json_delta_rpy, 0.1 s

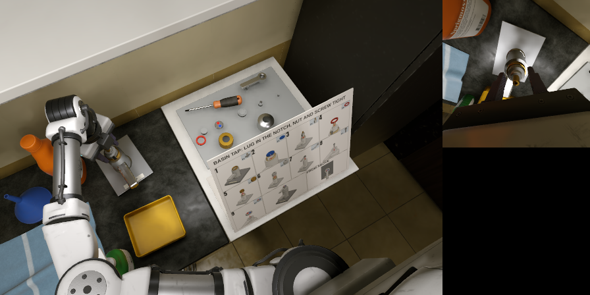R 761 252 129, 0 -2 -100, 65 -76 1, 46. Base. Camera 339 104 871, 34 -17 -92, -48 -88 -1

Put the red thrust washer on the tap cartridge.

{"arm": {"position": {"x": 0.1, "y": 0.0, "z": 6.2}}}
